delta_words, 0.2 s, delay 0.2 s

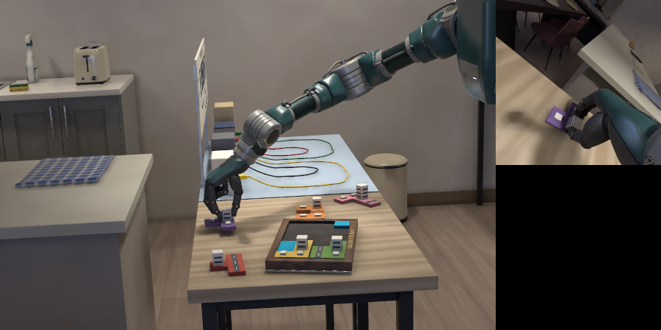R -85 559 1831, 1 100 0, -100 1 -9, 17, tips 15 27 125, 24 59 126, 7 60 125, -10 41 58, -21 40 52. Base. Camera 604, -1 24 97, 100 5 0

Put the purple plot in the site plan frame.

R right 14 up 31 near 14 ccw 23 tipright 1 close 15t501514497i499493498m500494497r499502498l500501499
